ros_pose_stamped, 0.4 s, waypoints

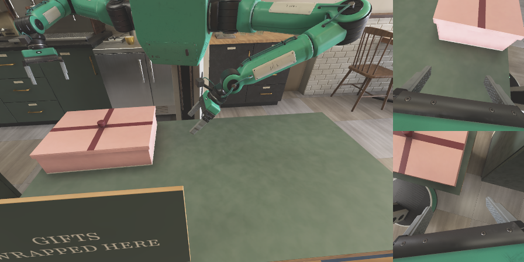R 357 -490 239, 29 22 -93, 66 -75 3, 110. L 407 153 132, 20 -63 -75, -95 -30 1, 109. Base. Camera 985 304 541, -77 -18 -61, -21 98 -2
right_pose: {position: {x: 0.3571, y: -0.4903, z: 0.2392}, orientation: {x: -0.918, y: -0.350, z: -0.181, w: 0.053}}
right_gripper: {position: 0.1099}
left_pose: {position: {x: 0.4069, y: 0.1533, z: 0.1321}, orientation: {x: 0.755, y: -0.552, z: 0.284, w: 0.211}}
left_gripper: {position: 0.1094}
base: {forward: 0.0000, left: 0.0000, turn_left: 0.000}

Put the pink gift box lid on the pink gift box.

finished: true
